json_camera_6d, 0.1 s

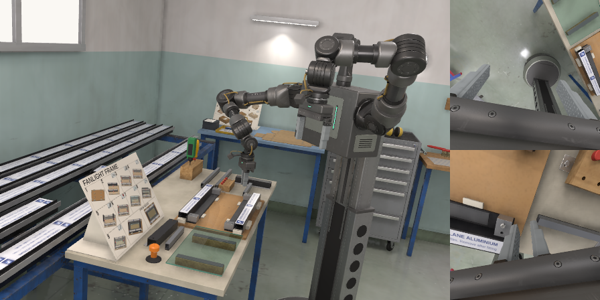R 95 164 2143, -11 96 25, -27 -27 93, 19. L 269 -31 1356, -10 96 25, -45 -27 85, 110. Base. Camera 1593, 11 -96 -25
{"right": {"position": [0.095, 0.164, 2.143], "rotation": [-0.958, -0.031, -0.285, -0.267, -0.269, 0.925], "gripper": 0.019}, "left": {"position": [0.269, -0.031, 1.356], "rotation": [-0.885, 0.026, -0.465, -0.454, -0.273, 0.848], "gripper": 0.110}, "base": [0.000, 0.000, 0.000]}

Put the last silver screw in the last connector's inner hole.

{"right": {"position": [0.079, 0.151, 2.199], "rotation": [-0.993, -0.116, 0.025, 0.053, -0.246, 0.968], "gripper": 0.019}, "left": {"position": [0.270, -0.032, 1.357], "rotation": [-0.885, 0.025, -0.465, -0.454, -0.271, 0.849], "gripper": 0.110}, "base": [0.000, 0.000, 0.000]}
